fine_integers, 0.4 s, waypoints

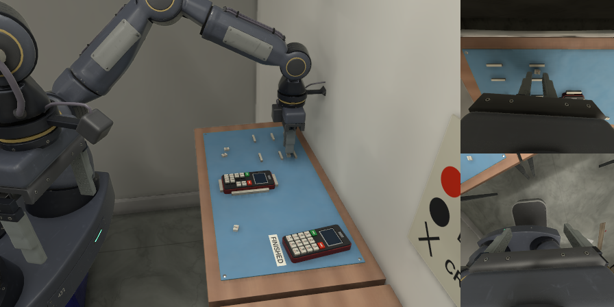R 284 -119 218, 0 0 -100, 0 -100 0, 110. L 567 372 34, 0 0 -100, 21 -98 0, 21. Base. Camera 559 -406 533, -15 81 -56, 99 17 -3
28435,-11948,21801,31405,0,-27,11000,56690,37171,3440,31217,3259,70,2115,0,0,0

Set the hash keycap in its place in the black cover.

28462,-11938,21778,31406,-2,-45,11000,56761,37141,1613,31224,3269,74,2115,0,0,0
